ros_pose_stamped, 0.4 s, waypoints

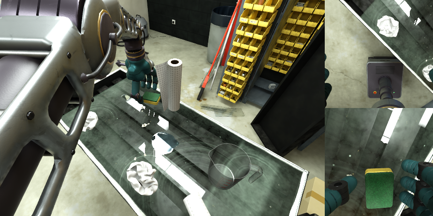R 961 -267 960, 9 -4 -100, 92 -38 10, 88, tips 0 -60 232, 37 57 234, 0 57 234, -37 57 234. L 730 90 1329, 0 0 -100, 0 -100 0, 202, tips 0 120 232, 37 -117 234, 0 -117 234, -37 -117 234. Camera 284 -354 1537, 69 -1 -73, -5 -100 -4
right_pose: {position: {x: 0.9611, y: -0.2669, z: 0.9596}, orientation: {x: 0.830, y: 0.556, z: 0.026, w: 0.040}}
right_gripper: {position: 0.0881}
right_thumb: {thumb_x: 0.0000, thumb_y: -0.0596, thumb_z: 0.2318}
right_index: {index_x: 0.0368, index_y: 0.0568, index_z: 0.2345}
right_middle: {middle_x: 0.0000, middle_y: 0.0567, middle_z: 0.2345}
right_ring: {ring_x: -0.0368, ring_y: 0.0567, ring_z: 0.2344}
left_pose: {position: {x: 0.7299, y: 0.0904, z: 1.3292}, orientation: {x: -1.000, y: 0.000, z: 0.001, w: 0.001}}
left_gripper: {position: 0.2017}
left_thumb: {thumb_x: 0.0000, thumb_y: 0.1196, thumb_z: 0.2318}
left_index: {index_x: 0.0368, index_y: -0.1169, index_z: 0.2345}
left_middle: {middle_x: 0.0000, middle_y: -0.1169, middle_z: 0.2345}
left_ring: {ring_x: -0.0368, ring_y: -0.1169, ring_z: 0.2345}

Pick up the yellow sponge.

right_pose: {position: {x: 0.9616, y: -0.2675, z: 0.9454}, orientation: {x: 0.829, y: 0.556, z: 0.028, w: 0.043}}
right_gripper: {position: 0.0882}
right_thumb: {thumb_x: 0.0000, thumb_y: -0.0596, thumb_z: 0.2319}
right_index: {index_x: 0.0369, index_y: 0.0571, index_z: 0.2345}
right_middle: {middle_x: 0.0000, middle_y: 0.0571, middle_z: 0.2345}
right_ring: {ring_x: -0.0369, ring_y: 0.0570, ring_z: 0.2345}
left_pose: {position: {x: 0.7296, y: 0.0906, z: 1.3294}, orientation: {x: -1.000, y: 0.000, z: 0.001, w: 0.000}}
